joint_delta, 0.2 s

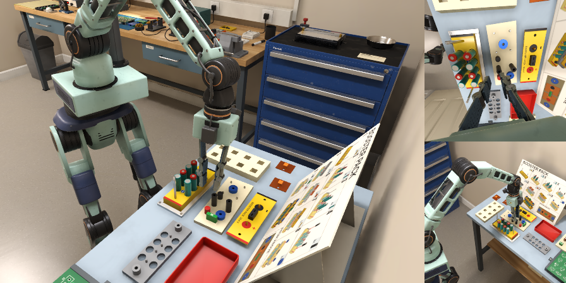R joints -8 43 1 87 -12 49 79, 601 51 944, 6 -14 -99, 88 47 -1, 26. Torso joints 403. Base. Camera 1076 -355 1488, -63 54 -56, 64 77 3

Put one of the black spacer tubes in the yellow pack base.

R565544552439553537413500
